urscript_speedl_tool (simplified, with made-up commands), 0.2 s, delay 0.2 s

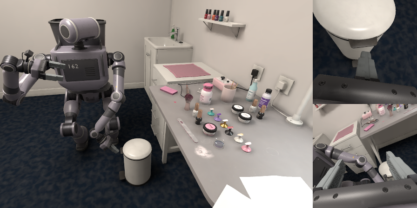R -474 324 851, 90 27 34, 26 28 -93, 94. L -251 930 904, 67 74 -5, -6 -1 -100, 0. Camera 1229, 2 50 86, 100 -4 0

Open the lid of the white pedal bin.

right: speedl(in_tool([0.000, 0.000, 0.000, 0.00, 0.00, 0.00]), a=5)
right: rq_move(0)
left: speedl(in_tool([-0.004, -0.012, 0.043, 0.00, 0.00, 0.00]), a=5)
left: rq_move(255)
